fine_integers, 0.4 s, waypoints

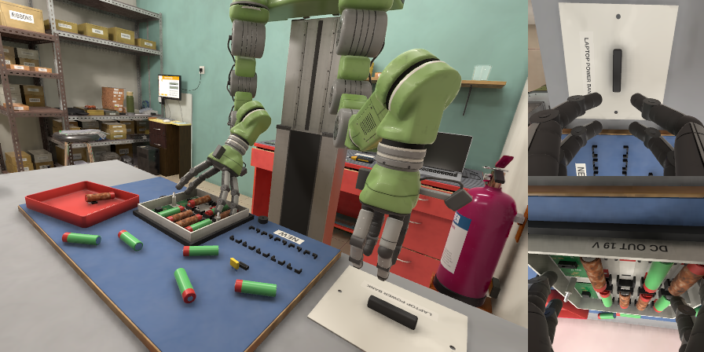R 445 -1 51, 59 -11 -80, 2 99 -13, 126, tips 18 -74 147, 18 92 137, -18 74 146, -18 -74 146. L 471 425 88, 0 0 -100, 100 -2 0, 31, tips 19 24 147, 18 -24 147, -18 -24 146, -18 24 146. Base. Camera 878 487 314, -78 -55 -28, -59 80 9
44482,-70,5086,-237,25062,-1664,12610,1831,-7383,14663,1842,9170,13700,-1842,7388,14646,-1842,-7400,14627,47071,42457,8769,22388,22033,-67,3111,1865,2353,14672,1842,-2358,14656,-1842,-2378,14630,-1842,2373,14611,0,0,0

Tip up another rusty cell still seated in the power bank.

44350,-423,4933,-431,25080,-1801,12610,1832,-7368,14669,1842,5020,15264,-1842,7404,14700,-1842,-7424,14636,47085,42401,8807,22394,22042,-50,3115,1867,2316,14630,1842,-2368,14650,-1842,-2348,14607,-1842,2328,14603,-6,-15,-3
